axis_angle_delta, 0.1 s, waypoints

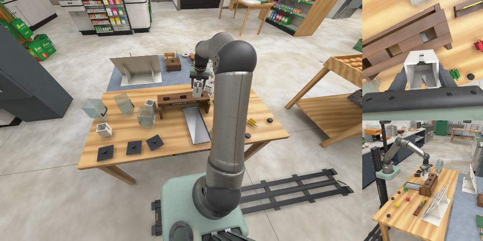R 622 -70 251, 0 0 -100, -32 -95 0, 58. Base. Camera 6 138 741, 59 -10 -80, -16 -99 0

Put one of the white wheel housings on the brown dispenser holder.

position: 2.5 -2.2 0.2; rotation: 0.00 0.00 1.00 9.0; gripper: 4.8
